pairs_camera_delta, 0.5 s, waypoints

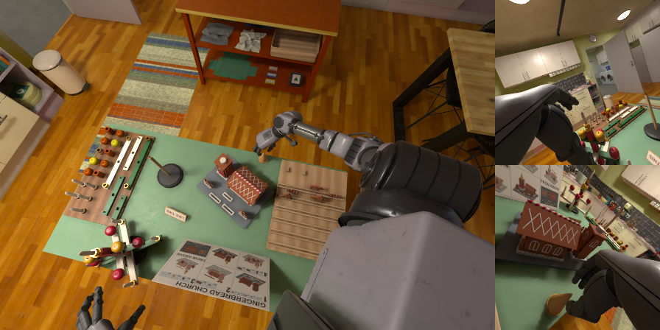R 82 -66 991, 0 36 93, -95 28 -11, 30, tips 15 25 124, 23 70 126, 5 69 125, -11 40 66, -27 38 59. L -324 346 517, -28 -17 95, 79 53 32, 96, tips 15 12 123, 26 -105 124, 5 -106 125, -16 -106 122, -40 -102 103. Base. Head -59 69. Camera 1001, 0 -36 -93

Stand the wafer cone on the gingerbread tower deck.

R: position x=-2 y=+11 z=+29 grip=-6 thumb thumb_x=+1 thumb_y=+4 thumb_z=-1 index index_x=+0 index_y=-3 index_z=+0 middle middle_x=+0 middle_y=-2 middle_z=+0 ring ring_x=+0 ring_y=+0 ring_z=+0 little little_x=+0 little_y=+0 little_z=+0 | L: position x=+0 y=+0 z=+0 | base forward=+0 left=+0 turn_left=+0.0 | head pan=+0.1 tilt=+0.0
